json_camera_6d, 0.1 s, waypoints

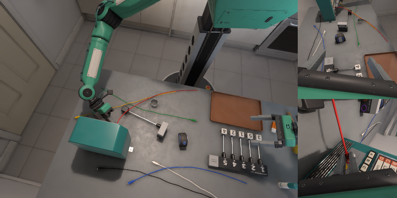R -167 133 815, 56 78 30, 65 -19 -73, 10. L 429 126 676, -81 9 58, 36 -71 61, 110. Base. Camera 1662, 3 -42 -91
{"right": {"position": [-0.167, 0.133, 0.815], "rotation": [0.510, -0.601, 0.615, 0.655, -0.192, -0.731], "gripper": 0.010}, "left": {"position": [0.429, 0.126, 0.676], "rotation": [-0.467, -0.698, -0.542, 0.360, -0.710, 0.605], "gripper": 0.110}, "base": [0.000, 0.000, 0.000]}

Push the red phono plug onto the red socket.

{"right": {"position": [-0.169, 0.139, 0.811], "rotation": [0.575, -0.611, 0.544, 0.494, -0.271, -0.826], "gripper": 0.000}, "left": {"position": [0.429, 0.127, 0.676], "rotation": [-0.467, -0.699, -0.542, 0.360, -0.710, 0.606], "gripper": 0.110}, "base": [0.001, 0.000, 0.000]}
